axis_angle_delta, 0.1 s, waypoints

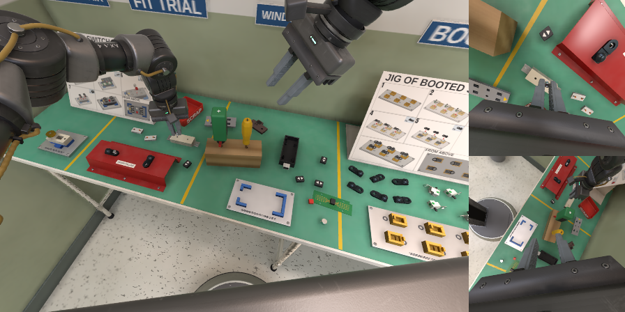R 453 -133 368, 17 44 -88, 88 33 33, 35. L 640 136 91, 1 0 -100, -4 100 0, 10. Base. Head -6 53. Camera 124 -9 607, 60 -7 -80, -11 -99 0

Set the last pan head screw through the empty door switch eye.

right position: 0.0 0.0 0.0; rotation: 0.61 0.79 -0.06 0.4
left position: -4.4 4.6 2.1; rotation: 0.01 0.08 -1.00 6.0; gripper: 0.7
base: 0.0 0.0 0.0
head: 0.6 0.0
